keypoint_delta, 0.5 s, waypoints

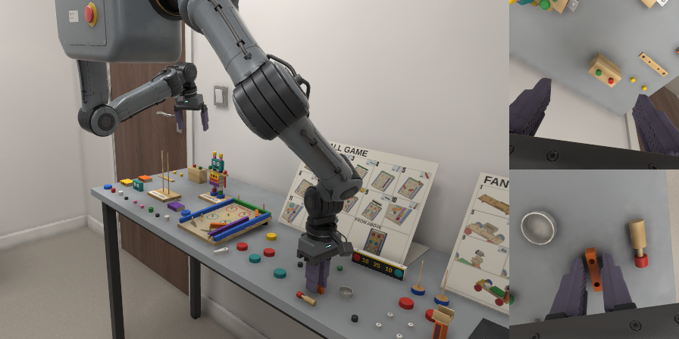R 161 517 831, 0 100 1, -79 1 -62, 21. L -225 285 1528, 11 97 20, -94 3 33, 94. Base. Camera 536, 1 28 96, 100 -3 0

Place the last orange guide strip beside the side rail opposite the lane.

R499503500485501488518501514 L500500500
